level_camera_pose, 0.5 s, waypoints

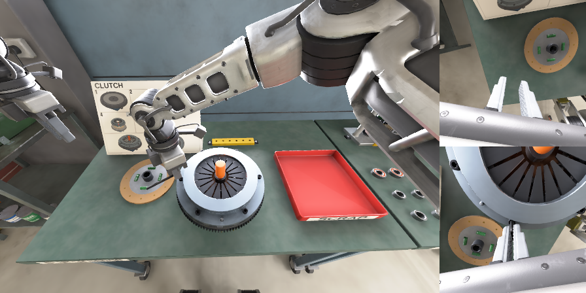R -125 356 246, 0 100 0, 55 0 -84, 5. L -419 258 298, 0 100 0, 94 0 -34, 24. Base. Head 0 45. Camera 490, 0 71 71, 100 0 0
R469589311500600500555500416005 L395564325500600500594500466024 B500500500 E500500

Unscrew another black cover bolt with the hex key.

R469589311500600500585500447000
